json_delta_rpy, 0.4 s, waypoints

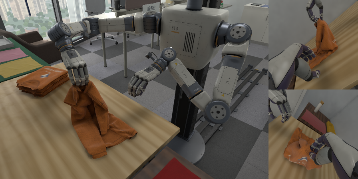R 574 -233 983, 4 14 -99, 25 96 14, 0, tips 16 43 122, 21 59 125, 4 58 124, -13 55 122, -28 56 110. L 414 -71 907, 41 -11 -91, -88 23 -42, 44, tips 14 -17 124, 21 -76 125, 4 -76 125, -13 -77 122, -28 -78 109. Base. Camera 978 353 1387, -66 -51 -55, -61 79 0

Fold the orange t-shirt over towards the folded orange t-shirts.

{"right": {"position": {"x": -15.3, "y": -62.2, "z": -40.0}, "rotation": {"roll": 0.6, "pitch": -0.1, "yaw": 0.0}, "thumb": {"thumb_x": 0.6, "thumb_y": 8.2, "thumb_z": -2.8}, "index": {"index_x": -0.6, "index_y": -8.4, "index_z": -3.0}, "middle": {"middle_x": 0.2, "middle_y": -2.6, "middle_z": -1.4}, "ring": {"ring_x": 0.1, "ring_y": 1.6, "ring_z": -0.5}, "little": {"little_x": 0.0, "little_y": 0.1, "little_z": 0.0}}, "left": {"position": {"x": 0.7, "y": 0.1, "z": -1.0}, "rotation": {"roll": -0.1, "pitch": 0.0, "yaw": 0.0}, "thumb": {"thumb_x": 0.2, "thumb_y": -1.3, "thumb_z": 0.0}, "index": {"index_x": -0.1, "index_y": 1.7, "index_z": -0.1}, "middle": {"middle_x": 0.0, "middle_y": -0.1, "middle_z": 0.0}, "ring": {"ring_x": 0.1, "ring_y": 0.5, "ring_z": 0.0}, "little": {"little_x": 0.1, "little_y": 0.1, "little_z": 0.0}}}
